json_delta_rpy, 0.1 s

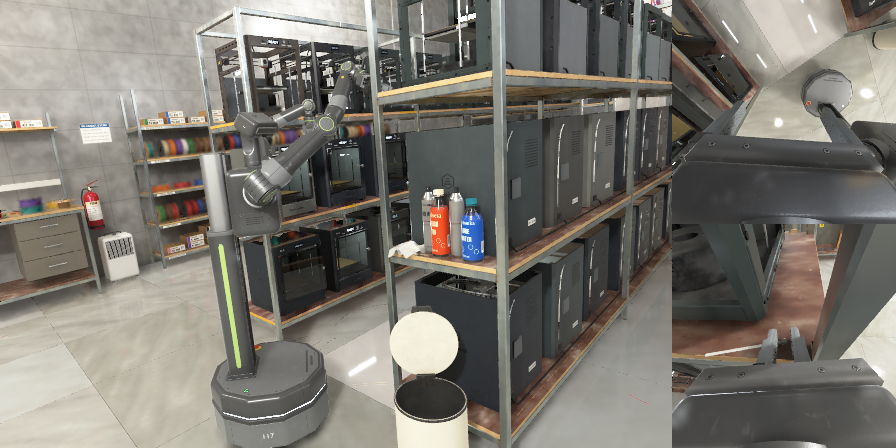R 625 -80 1418, 64 -62 -45, -69 -72 0, 19. L 320 487 1218, 0 0 -100, 0 -100 0, 110. Camera 273 -1780 1250, 6 98 -20, 99 -8 -10

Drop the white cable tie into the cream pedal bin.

{"right": {"grip": 0.11}}
